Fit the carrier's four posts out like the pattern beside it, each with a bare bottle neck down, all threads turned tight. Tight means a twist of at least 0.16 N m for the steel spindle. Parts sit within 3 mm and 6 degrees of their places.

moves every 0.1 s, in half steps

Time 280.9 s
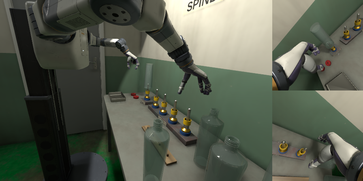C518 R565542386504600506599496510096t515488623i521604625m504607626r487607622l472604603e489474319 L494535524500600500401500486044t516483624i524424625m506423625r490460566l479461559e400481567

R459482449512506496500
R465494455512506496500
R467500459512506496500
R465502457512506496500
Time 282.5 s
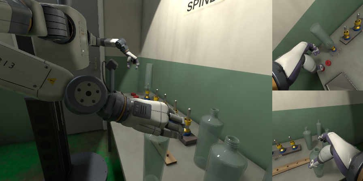C518 R515550326539568562592479466096t515488623i521604625m504607626r487607622l472604603e406485287 L494535524500600500401500487044t516483624i524424625m506423625r490460566l479461559e400482568

R412560408550524483500
R417566417552526481500e454538517
R431556437546518483500e498514502
R455534463534510489500e562466481
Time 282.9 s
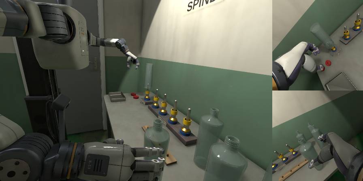C518 R501560312555541573583483447096t515488623i521604625m504607626r487607622l472604603e396490290 L493535524500600500401500486044t516483624i524424625m506423625r490460566l479461559e400481567

R478524482518508494500e625430468 Le498498500
R492526492512510496500e622450476
R494528494510510496500e588484488
R490520492512506496500e556504495
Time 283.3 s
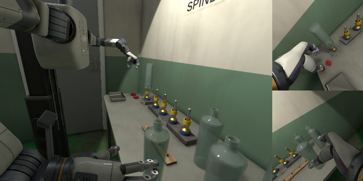C518 R499564310560534573580485441096t515488623i521604625m504607626r487607622l472604603e416481286 L494535524500600500401500486044t516483624i524424625m506423625r490460566l479461559e400481568

R486516490512504496500e550506499
R486516490512504496500
R486524490514506494500
R482536488520510492500
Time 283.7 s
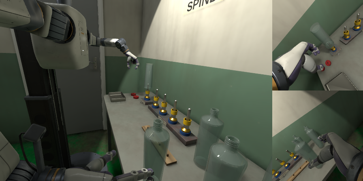C518 R496567307563526573577488437096t515488623i521604625m504607626r487607622l472604603e426483286 L494535524500600500401500486044t516483624i524424625m506423625r490460566l479461559e400481567

R478544488524512492500
R480542490522512492500
R488536496520510492500e556560519
R496536502520510492500e538562519
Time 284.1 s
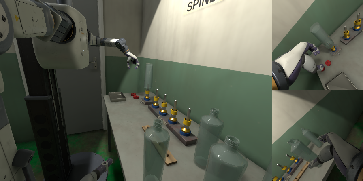C518 R493574305569512571572494431096t515488623i521604625m504607626r487607622l472604603e443492289 L494535524500600500401500486044t516483624i524424625m506423625r490460566l479461559e400481568

R510536516522510492500e528560519
R529532533520510492500e522554518
R549524549514506494500e514540514
R561516557508504496500e506528510
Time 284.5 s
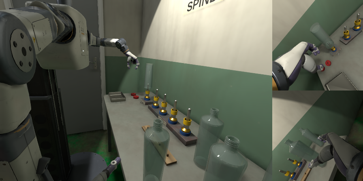C518 R499580312573501568568499427096t515488623i521604625m504607626r487607622l472604603e447503293 L494535524500600500401500486044t516483624i524424625m506423625r490460566l479461559e400481567

R559510555504502500500e502518506
R551504547502502500500e502512504
R535502533
R518500516
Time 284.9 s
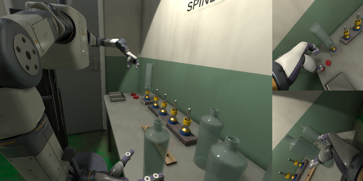C518 R508580320574499567567500426096t515488623i521604625m504607626r487607622l472604603e448506294 L494535524500600500401500486044t516483624i524424625m506423625r490460566l479461559e400481567

hold
hold
hold
hold
R516500516t500504501i500495501m500495500r500495500l500496502
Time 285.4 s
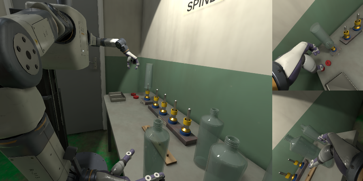C518 R508580320574500567567500426096t515488623i521604625m504606626r487607622l472604603e448506294 L494535524500600500401500486044t516483624i524424625m506423625r490460566l479461559e400481567

R531500535
R543498545t500506501i500496500l500496502
R539498539t500507501i500501499m500496500r500496500l500495502
R529500529t500506500m500496500r500496500l500495502
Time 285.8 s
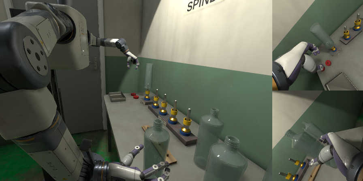C518 R515580327574500567567500426087t515496625i521595627m504600626r487601622l473594607e450507295 L494535524500600500401500486044t516483624i524424625m506423625r490460566l479461559e400481567

R520500516t500505500i500508498m500496500r500495500l500495502
R510500508t500504500i500509498m500496500r500495500l500494501
Rt500505500m500496500r500495500l500496500
Rt500505500m500495500r500495500
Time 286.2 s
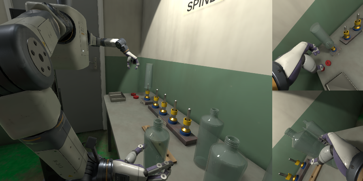C518 R517580329574500567567500426082t515502625i521602626m504595626r487594622l473585610e451508296 L494535524500600500401500486044t516483624i524424625m506423625r490460566l479461559e400481568

Rt500504500m500495500r500495500l499505499
Rt500504500m500495500r500495500
Rt500499500m500495500r500495500
Rm500495500r500495500
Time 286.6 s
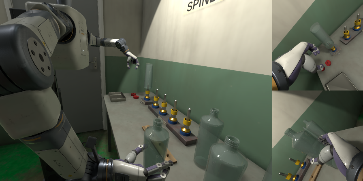C518 R517580329574500567567500426077t515503624i521602626m504589626r487588622l473589609e451508296 L494535524500600500401500486044t516483624i524424625m506423625r490460566l479461559e400481567

Rm500495500r500495500
Rm500495500r500495500
Rm500495500r500495500
Rt500501500m500500499r500504500l500502499
Rt500516500i500494501m500497499r500506500
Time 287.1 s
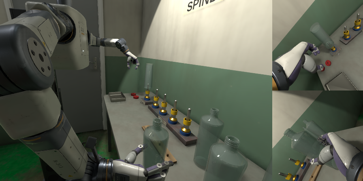C518 R517580329574500567567500426076t515502624i521602626m504585625r487586622l473588609e451508296 L494535524500600500401500486044t516483624i524424625m506423625r490460566l479461559e400481567

Rt501531498i500486503m500494499
Rt502541493i499481503m500489498r500502500l499502499
Rt502536494m500485498r500495500
Rt503537493i499487501m500483497l499501500
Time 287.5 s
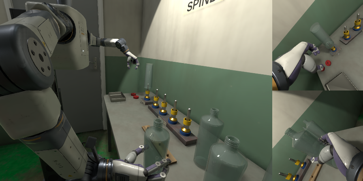C518 R517580329574500567567500426067t515508625i520593628m504586625r487587622l473587610e451508296 L494535524500600500401500486044t516483624i524424625m506423625r490460566l479461559e400481567

Ri500487501
Rt503538492r500499500
Rm501485497r500501500
hold
R500498500
R500484500i500489501r500498500
